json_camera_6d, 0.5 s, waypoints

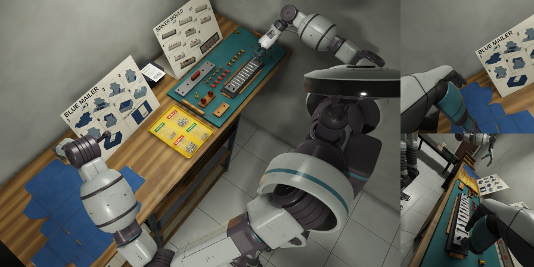R 324 -416 1753, -20 45 87, -77 47 -43, 8, tips 21 38 153, 24 78 155, 9 54 90. L -443 105 1195, -3 54 84, 86 45 -26, 119, tips 21 13 152, 30 -130 154, 6 -130 154. Base. Camera 1342, 3 -54 -84
{"right": {"position": [0.324, -0.416, 1.753], "rotation": [0.604, 0.755, -0.254, -0.771, 0.473, -0.427], "gripper": 0.008, "thumb": [0.021, 0.038, 0.153], "index": [0.024, 0.078, 0.155], "middle": [0.009, 0.054, 0.090]}, "left": {"position": [-0.443, 0.105, 1.195], "rotation": [0.516, -0.714, 0.473, 0.856, 0.450, -0.255], "gripper": 0.119, "thumb": [0.021, 0.013, 0.152], "index": [0.030, -0.130, 0.154], "middle": [0.006, -0.130, 0.154]}, "base": [0.000, 0.000, 0.000]}

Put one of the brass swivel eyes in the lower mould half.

{"right": {"position": [0.324, -0.416, 1.753], "rotation": [0.604, 0.755, -0.254, -0.771, 0.473, -0.427], "gripper": 0.084, "thumb": [0.022, -0.013, 0.152], "index": [0.021, 0.129, 0.153], "middle": [0.009, 0.054, 0.093]}, "left": {"position": [-0.443, 0.105, 1.195], "rotation": [0.517, -0.714, 0.473, 0.856, 0.450, -0.255], "gripper": 0.119, "thumb": [0.021, 0.013, 0.152], "index": [0.030, -0.130, 0.154], "middle": [0.006, -0.130, 0.154]}, "base": [0.000, 0.000, 0.000]}
